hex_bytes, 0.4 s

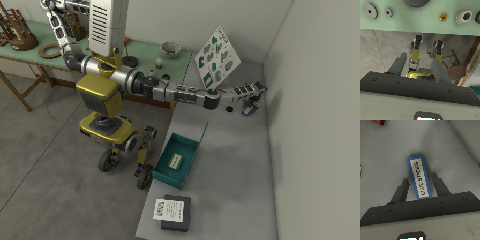R 499 883 806, 17 97 19, 74 0 -67, 56. L -340 667 1019, 0 100 0, 92 0 -38, 63. Base. Camera 907, 6 79 61, 100 -7 0

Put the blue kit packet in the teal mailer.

7F58038438008008007D58008008008008008006DC800800800
